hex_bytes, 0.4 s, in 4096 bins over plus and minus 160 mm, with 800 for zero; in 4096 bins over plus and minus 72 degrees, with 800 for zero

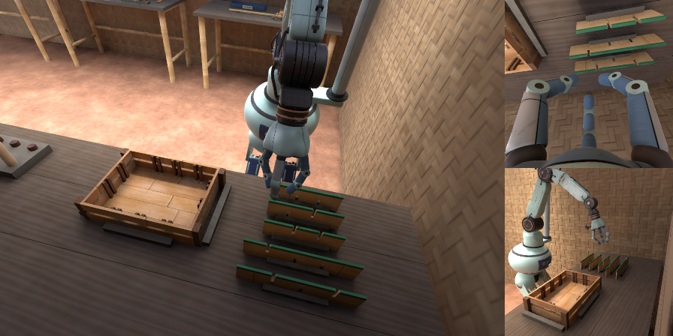R 83 409 351, -5 95 -31, 64 -21 -74, 36, tips 0 -26 146, 22 13 147, -22 13 146. Base. Camera 1421, 4 71 71, 100 -6 0

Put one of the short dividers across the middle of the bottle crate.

A868D0AC68E189DAF5BEB800800800800800800800800800800800800
